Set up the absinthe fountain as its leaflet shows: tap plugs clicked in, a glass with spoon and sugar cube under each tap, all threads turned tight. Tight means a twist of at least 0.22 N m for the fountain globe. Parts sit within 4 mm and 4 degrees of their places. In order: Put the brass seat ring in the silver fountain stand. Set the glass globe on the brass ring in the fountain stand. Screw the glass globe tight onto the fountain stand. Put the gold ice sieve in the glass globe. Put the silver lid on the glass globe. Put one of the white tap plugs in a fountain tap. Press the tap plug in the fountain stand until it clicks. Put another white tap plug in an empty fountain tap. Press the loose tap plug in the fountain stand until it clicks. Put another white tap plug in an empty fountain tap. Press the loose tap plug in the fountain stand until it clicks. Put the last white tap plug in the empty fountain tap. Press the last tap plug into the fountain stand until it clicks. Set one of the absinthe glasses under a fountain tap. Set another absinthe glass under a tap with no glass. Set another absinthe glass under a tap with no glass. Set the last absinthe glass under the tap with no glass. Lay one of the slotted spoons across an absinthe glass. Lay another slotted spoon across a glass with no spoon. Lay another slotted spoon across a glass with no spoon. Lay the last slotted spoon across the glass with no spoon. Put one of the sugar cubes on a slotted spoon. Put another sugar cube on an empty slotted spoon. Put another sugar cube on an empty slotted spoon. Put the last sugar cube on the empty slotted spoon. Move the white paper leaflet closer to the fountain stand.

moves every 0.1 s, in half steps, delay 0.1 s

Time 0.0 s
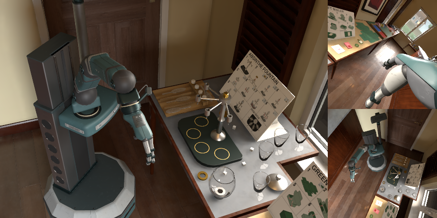C542 R490733463500600500547500411096t515488623i521606624m504606625e436720558

hold
R500496500
R500490500e500490500
R500480500e500476502
R500468500e500464502
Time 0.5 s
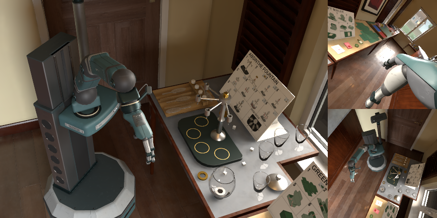C542 R490732463500600500547500411096t515488623i521606624m504606625e436720558

R500458500e500460500
R500452500e501460496
R500448500e503464493
R500454500e501462496
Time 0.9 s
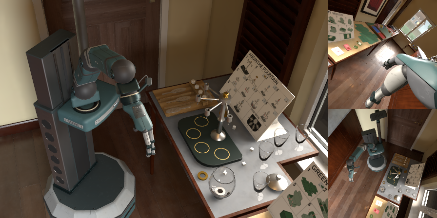C542 R490722463500600500547500411096t515488623i521606624m504606625e436711558

R500460500e500460500
R500460500e500460500
R500456500e502460498
R500460500e500458500
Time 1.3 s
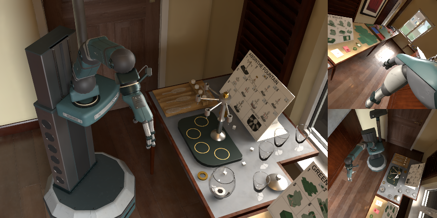C542 R490712463500600500547500411096t515488623i521606624m504606625e437703557

R500460500e500458500
R500458500e500460500
R500460500e500458500
R500460500e500458500
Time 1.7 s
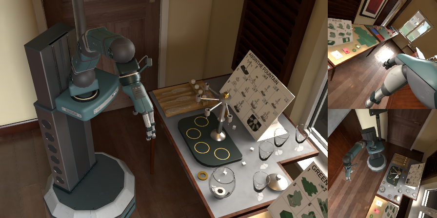C542 R490703463500600500547500411096t515488623i521606624m504606625e437694557

R500458500e500458500
R500458500e500458500
R500462500e500458502
R500460500e500460500
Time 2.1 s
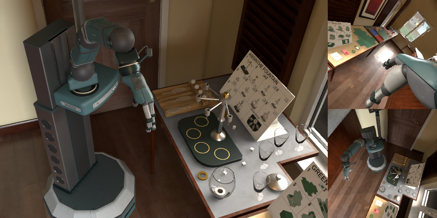C542 R490694463500600500547500411096t515488623i521606624m504606625e437685557

R500458500e500460500
R500460500e500458500
R500462500e500458502
R500462500e498458502
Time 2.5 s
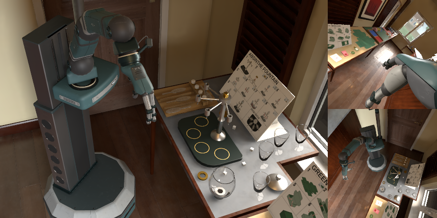C542 R490685463500600500547500411096t515488623i521606624m504606625e437676557

R500468500e497454507
R500478500e497462507
Re499482504
hold
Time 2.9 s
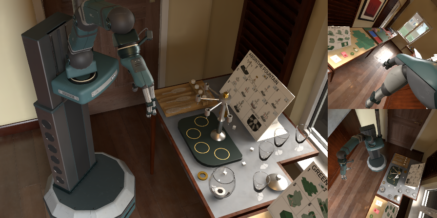C542 R490680463500600500547500411096t515488623i521606624m504606625e436667558

hold
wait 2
R500498500m500497500
Ri498500500m500480498
Ri496500500m500453483
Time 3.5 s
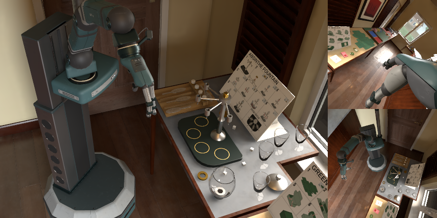C542 R490680463500600500547500411096t515488623i521606624m504606625e436666558

Ri495500500m502444459
Rm502460454
Ri498500500m502484467
hold
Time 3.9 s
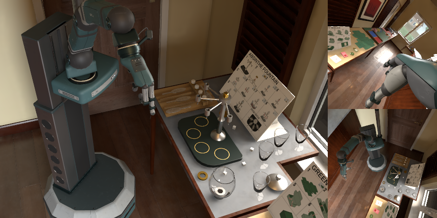C542 R490679463500600500547500411073t515488623i516605624m506547589e436666558

Rm500500495
Rt500502501i499498501
R505512505500498500500t500512501i499489501
R512530510i500489501
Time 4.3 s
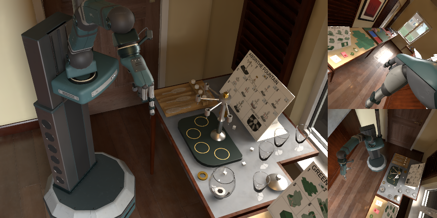C542 R490679463500600500547500411071t515488623i516605624m506544574e436666558

R521550519500496500500t500512501i500487496
R530570526500492500500t500507499i500488489
R537588533500490500500t500504497i500492491
R543602542500490500500t500506493i500496492
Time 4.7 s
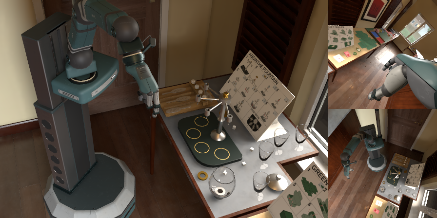C542 R494690467500600500550500413048t515502625i515587621m506544574e434662565

R544606548500490500500t500507491i500497495
R542606552500488500500t500504493
R543608556500488500500t500504491
R541608558500488500500t500503499i500497499
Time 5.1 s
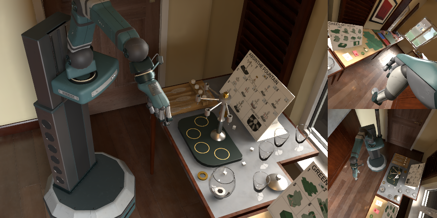C542 R503713477499600500557500418038t516510617i515581612m506544574e433659572

R540606561500488500500t500499500i500500499
R540604565500488500500t500500498i500501500
R538604567500486500500t500501496
R537604569500486500500
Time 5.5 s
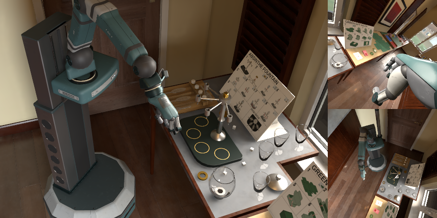C542 R511737490500600500565500424036t516511614i515580611m506544574e435659575

R537604569500486500500
R537604569502486500500
R540604567502486500500
R542606562500486500500
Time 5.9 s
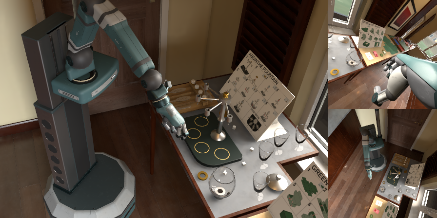C542 R518760505499600500573500431035t515513610i515581611m506544574e441661574

R543608558500486498500
R546608552500488498500
R549610545500488500500
R552612539500488500500
